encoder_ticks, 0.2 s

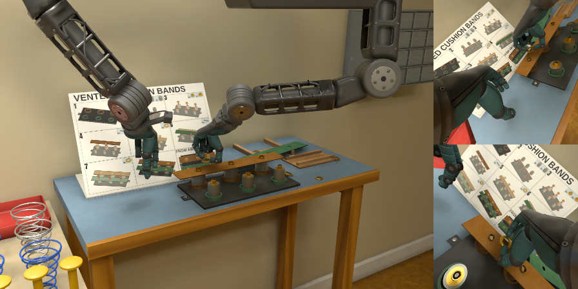R joints -10 3 -71 92 -41 -60 57, 197 151 76, 5 1 -100, 91 41 5, 15, tips 16 24 106, 17 65 108, 6 44 70, -10 40 62. L joints -12 87 -81 125 -64 -42 121, 112 333 110, -1 -1 -100, -94 34 0, 51, tips 15 -14 125, 24 -80 125, 7 -80 125, -10 -40 66. Torso joints 635. Base. Camera -888 511 500, 89 -32 -31, -34 -94 0
1930,2088,1244,3092,1577,1361,2693,15,16,24,106,17,65,108,6,44,70,-10,40,62,1912,3043,1123,3465,1316,1568,3429,51,15,-14,125,24,-80,125,7,-80,125,-10,-40,66,635,0,0,2048

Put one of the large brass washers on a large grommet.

1938,2068,1241,3060,1578,1373,2695,14,16,25,106,17,64,107,6,44,70,-10,40,63,1912,3043,1123,3466,1315,1569,3430,51,15,-13,125,24,-80,125,7,-80,125,-10,-40,65,635,0,0,2048
